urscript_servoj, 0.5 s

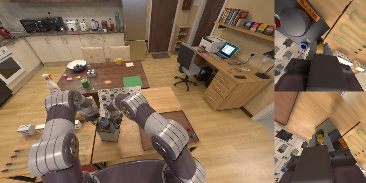R joints -36 39 33 68 0 40 168, 438 80 958, 0 0 -100, -75 67 0, 26. L joints 8 34 34 79 0 34 -168, 482 247 959, -1 0 -100, -35 94 0, 26. Torso joints 807. Base. Camera 25 -11 1687, 71 -10 -69, -14 -99 0
servoj([-0.6207, 0.6869, 0.5731, 1.1875, -0.0048, 0.6947, 2.9239]) # right
rq_move(185) # right
servoj([0.1373, 0.5911, 0.5859, 1.3811, 0.0012, 0.5946, -2.9261]) # left
rq_move(185) # left
set_torso([0.807])
set_base([0.000, 0.000, 0.0000])

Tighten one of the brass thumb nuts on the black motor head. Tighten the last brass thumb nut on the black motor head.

servoj([-0.6189, 0.6859, 0.5735, 1.1873, 0.0022, 0.6901, 2.8755]) # right
rq_move(155) # right
servoj([0.1410, 0.5886, 0.5854, 1.3823, 0.0059, 0.5961, -2.9002]) # left
rq_move(155) # left
